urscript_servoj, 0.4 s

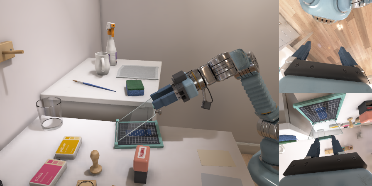R joints 23 19 45 76 -84 62 64, 659 -365 876, 72 -49 -49, 56 83 0, 40. L joints -61 12 -10 71 -11 113 48, 310 32 905, 0 0 -100, 0 100 0, 94. Torso joints 193. Camera 1093 100 1179, -57 -72 -40, -79 61 2
servoj([0.3998, 0.3349, 0.7811, 1.3302, -1.4674, 1.0907, 1.1099]) # right
rq_move(147) # right
servoj([-1.0616, 0.2033, -0.1729, 1.2341, -0.1996, 1.9758, 0.8340]) # left
rq_move(0) # left
set_torso([0.193])

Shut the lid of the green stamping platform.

servoj([0.4423, 0.3143, 0.7807, 1.4354, -1.3167, 1.1113, 1.1141]) # right
rq_move(160) # right
